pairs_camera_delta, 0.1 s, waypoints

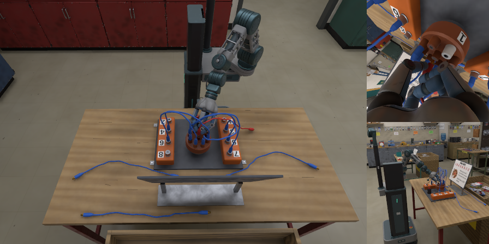R 78 38 1015, -32 95 4, 90 32 -29, 10, tips 0 -12 158, -15 0 130, 0 17 158, 23 0 97. Base. Camera 990, 0 -62 -78

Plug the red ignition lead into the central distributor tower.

position x=+0 y=+4 z=+4 rotation rx=+0.2 ry=-0.6 rz=+0.1 grip=-10 thumb thumb_x=+0 thumb_y=+13 thumb_z=-6 index index_x=-2 index_y=+0 index_z=-2 middle middle_x=+0 middle_y=-19 middle_z=-10 ring ring_x=+1 ring_y=+0 ring_z=+2 | base forward=+1 left=+0 turn_left=+0.0
